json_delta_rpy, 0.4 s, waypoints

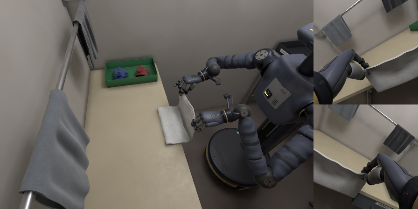R 569 -148 946, 52 18 -84, 85 4 53, 0, tips 15 35 125, 21 50 125, 6 50 125, -12 47 121, -28 88 110. L 558 69 946, 53 -13 -84, -85 -5 -53, 0, tips 16 -35 125, 21 -48 125, 9 -51 126, -13 -47 121, -28 -49 110. Base. Camera 814 494 1636, -10 -64 -76, -99 15 0

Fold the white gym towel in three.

{"right": {"position": {"x": 3.0, "y": 0.0, "z": -0.3}, "rotation": {"roll": 0.0, "pitch": 0.5, "yaw": 0.0}, "thumb": {"thumb_x": 4.3, "thumb_y": 37.4, "thumb_z": -18.8}, "index": {"index_x": -2.4, "index_y": -21.0, "index_z": -10.8}, "middle": {"middle_x": -0.7, "middle_y": -9.9, "middle_z": -5.1}, "ring": {"ring_x": -0.1, "ring_y": 0.2, "ring_z": 0.0}, "little": {"little_x": 0.4, "little_y": -0.2, "little_z": 0.3}}, "left": {"position": {"x": 2.0, "y": 0.9, "z": -1.5}, "rotation": {"roll": 0.0, "pitch": 0.5, "yaw": 0.0}, "thumb": {"thumb_x": 4.2, "thumb_y": -38.4, "thumb_z": -19.9}, "index": {"index_x": -2.6, "index_y": 19.6, "index_z": -9.6}, "middle": {"middle_x": -3.8, "middle_y": 12.9, "middle_z": -7.0}, "ring": {"ring_x": 0.1, "ring_y": -0.3, "ring_z": -0.3}, "little": {"little_x": 0.1, "little_y": 0.0, "little_z": 0.0}}}
